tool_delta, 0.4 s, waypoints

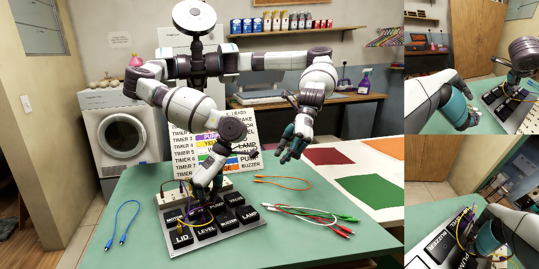R -12 460 596, -3 99 10, -86 3 -52, 0, tips 19 43 153, 26 69 156, 9 56 78. L 257 360 700, -57 82 -2, -2 1 100, 21, tips 21 -29 153, 23 -87 155, 9 -55 93. Base. Camera 536, -2 35 94, 100 7 0

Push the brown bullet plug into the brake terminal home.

R485507491506525482500t504521493i502479492m500499501 L500500500t500500500i500500500m500500500 B500500500
